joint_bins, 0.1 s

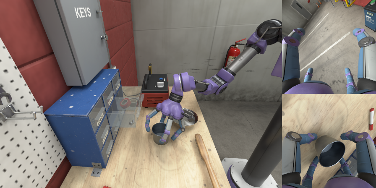R joints 29 20 87 53 -108 81, 733 -412 42, 47 -3 -88, 59 -73 34, 110, tips 0 -65 179, 65 0 179, 0 65 179, -64 0 179. L joints 47 96 109 -164 121 -85, 466 696 609, 60 62 -50, 72 -69 1, 195, tips 0 110 179, 110 0 179, 0 -110 179, -110 0 179. Camera 1097 -87 574, -53 -67 -52, -76 65 -7

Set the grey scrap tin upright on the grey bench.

128 129 130 130 125 130 144 128 128 128 128 128 128 128 128 128 128 128 128 128 128 128 128 128 128 255 128 128 128 128 128 128 128 128 128 128 128 128
